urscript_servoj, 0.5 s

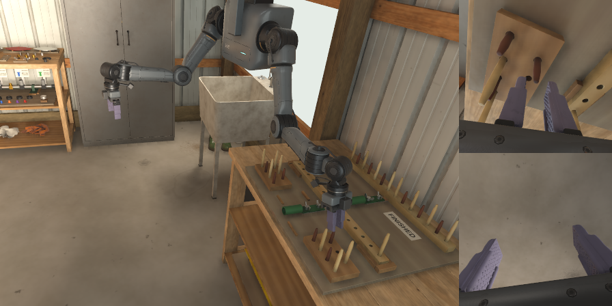R joints 33 -2 14 70 -38 -105 26, 595 -266 170, 0 0 -100, 0 100 0, 94. L joints 7 21 70 76 32 -83 -18, 164 795 118, 2 26 -97, -100 6 0, 26. Torso joints 607. Base. Camera 984 1277 870, -50 -70 -50, -84 54 9
servoj([0.5746, -0.0340, 0.2427, 1.2235, -0.6606, -1.8321, 0.4571]) # right
rq_move(0) # right
servoj([0.1304, 0.3675, 1.2261, 1.3324, 0.5664, -1.4462, -0.3085]) # left
rq_move(184) # left
set_torso([0.607])
set_base([0.000, 0.000, 0.0000])

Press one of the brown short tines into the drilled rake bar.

servoj([0.1312, 0.3713, 1.2291, 1.3276, 0.5638, -1.4454, -0.3093]) # left
set_base([0.000, 0.000, -0.0001])
